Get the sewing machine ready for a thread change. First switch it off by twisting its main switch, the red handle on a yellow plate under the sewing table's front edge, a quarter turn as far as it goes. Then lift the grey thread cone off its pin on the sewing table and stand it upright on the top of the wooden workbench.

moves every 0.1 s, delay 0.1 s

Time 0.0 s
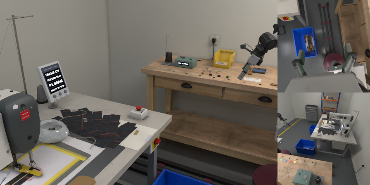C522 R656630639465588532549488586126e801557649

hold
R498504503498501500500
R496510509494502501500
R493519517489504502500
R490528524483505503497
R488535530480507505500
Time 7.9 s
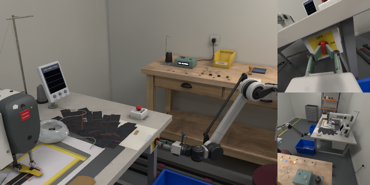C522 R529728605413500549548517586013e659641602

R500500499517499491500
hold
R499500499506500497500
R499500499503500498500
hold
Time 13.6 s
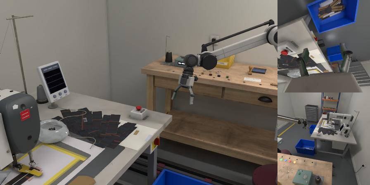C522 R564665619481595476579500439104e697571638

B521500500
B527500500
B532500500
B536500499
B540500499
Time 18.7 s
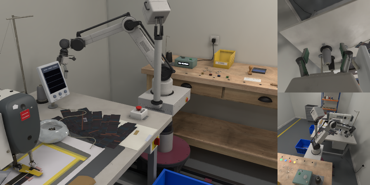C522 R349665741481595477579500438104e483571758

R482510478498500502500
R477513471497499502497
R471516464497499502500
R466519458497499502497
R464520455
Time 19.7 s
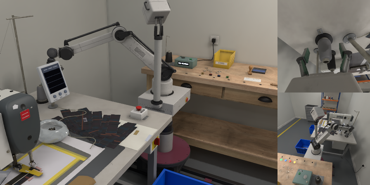C522 R328678715479594472579500439100e464589748

R483510477
R488507484
R493504491
hold
hold
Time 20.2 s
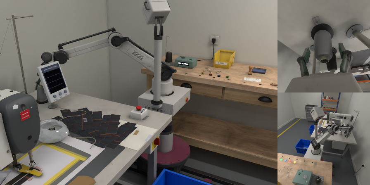C522 R321682705478593471579500439097e457597744

R500500500500500500460
R500500500500500500460
R500500500500500500460
R500500500500500500460
hold
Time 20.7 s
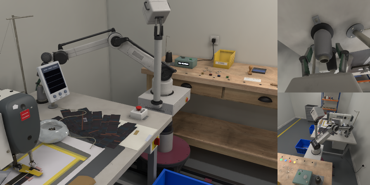C522 R321682705478593471579500439075e457597744

hold
hold
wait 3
R500492500
R500483500
R500468500
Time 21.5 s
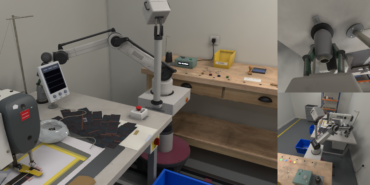C522 R321682705478593471579500439057e457597744

R500456500
R501444503500501500500
R503440509500504500500
R506450526500510500500
R510465544500516500500
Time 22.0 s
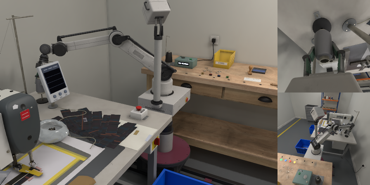C522 R321665706478594472578500438057e460594745

R513480559500520500500
R515489567500522500500
R516495569500522500500
R517497569501522500500
R516497565501521500500
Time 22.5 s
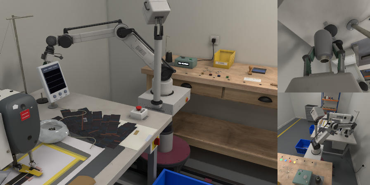C522 R325655727472593478560499420057e470582752

R515498558501519500500
R512498547501515500500
R509499534501511500500
R505499521
hold
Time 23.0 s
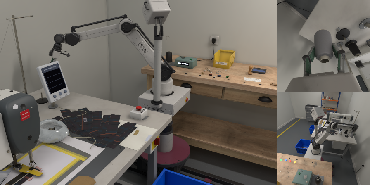C522 R331655750467593486539500408057e477574759

hold
hold
hold
hold
B497500497
B491500492
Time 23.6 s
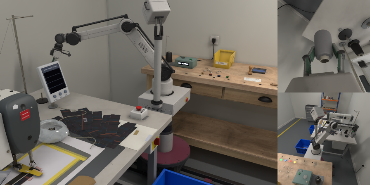C522 R332655752467594488536501407057e478574760

B484500486
R501498500500500501500 B477500480
B471499475
B464498469
R501499500 B458497464
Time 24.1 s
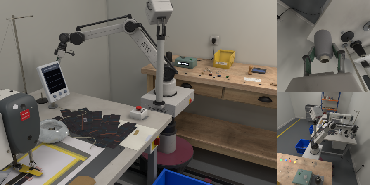C522 R339655760466593489531501405057e486574759

B453496459
B448494456
B443491452
B438488448
B434486445
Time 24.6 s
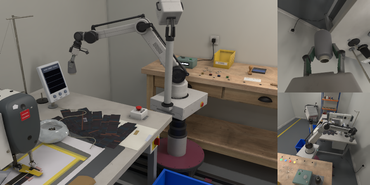C522 R365655781464593495517501401057e511574758

B432482442
B431478441
B430475439
B430472439
B431468439
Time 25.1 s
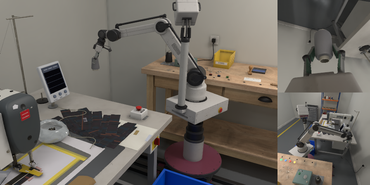C522 R411655807464593502496500400057e548574755

B433465439
B436464440
B440463442
B445461445
B449461447
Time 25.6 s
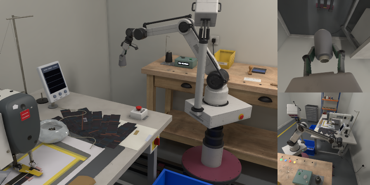C522 R468655831465593510474501403057e591574750

B454462450
B459464454
B465467459
B470469463
B475473468
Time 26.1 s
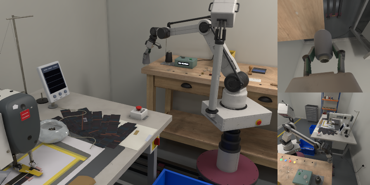C522 R520654846467593516458500409057e627574745

B480477473
B485482478
B489486484
B493491490
hold
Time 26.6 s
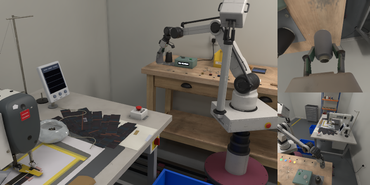C522 R549654852469593519450501414057e646574742

hold
hold
hold
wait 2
R500501500
R500503500
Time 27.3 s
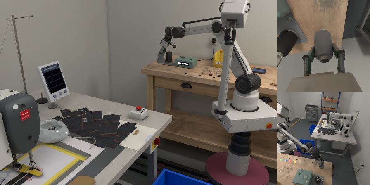C522 R551655853469593519449501414057e647574742

R500505500
R500506500
R500507500
R500507500
R500507500
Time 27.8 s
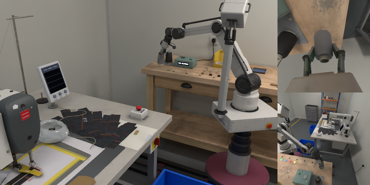C522 R551657853469593519449501414057e647574742

R500507500
R500508500
R500508500
R500507500
R501507500
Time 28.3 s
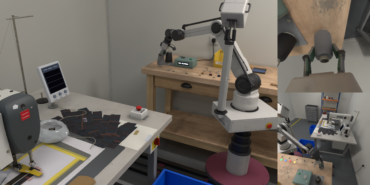C522 R551660853469593519449501414057e646575743

R501507500
R501507500
R500507500
R500507500
R500507500
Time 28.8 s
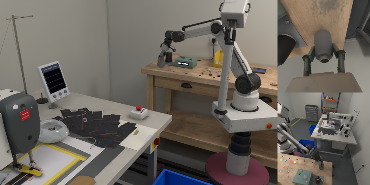C522 R551663853469593519449501414057e646575743

R500507500
R500499500
hold
hold
hold
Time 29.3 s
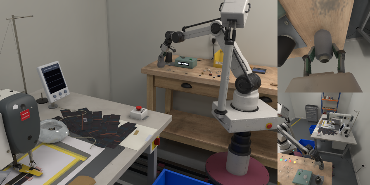C522 R551664853469593519449501414057e646575743

hold
hold
R500500499
R500502500500500500539
hold
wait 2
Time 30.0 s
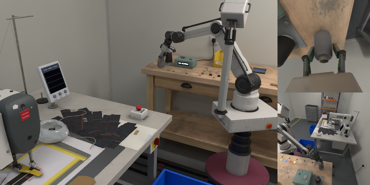C522 R551664853469593519449501414069e646576743

hold
hold
R500499499
R502492498
R505483496500500500505
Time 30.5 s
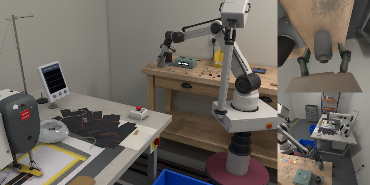C522 R551664853469593519449501414096e646576743

R509470494
R514461492499500499509
R518454489
R522450487499500498511
R522453486499500498500
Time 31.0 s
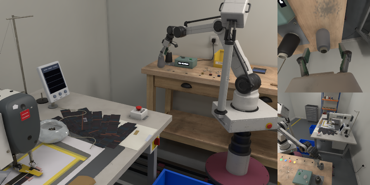C522 R556651850470594518449501414103e649571739

R521458487499500497500
R518468489
R514476491499500498500
R508486495
hold
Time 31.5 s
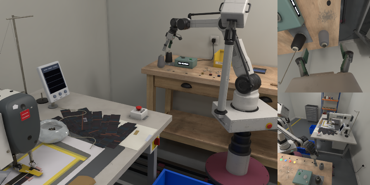C522 R563636845473595517449501414107e655565732

R501498499
hold
hold
hold
hold
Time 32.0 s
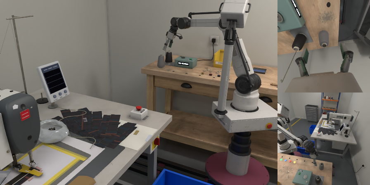C522 R564635845473595517449501414107e656565732

hold
hold
hold
hold
hold
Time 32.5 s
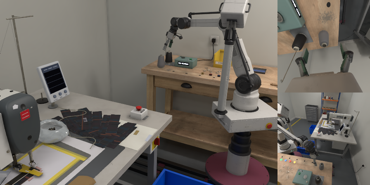C522 R564635845473595517449501414107e656565732

done
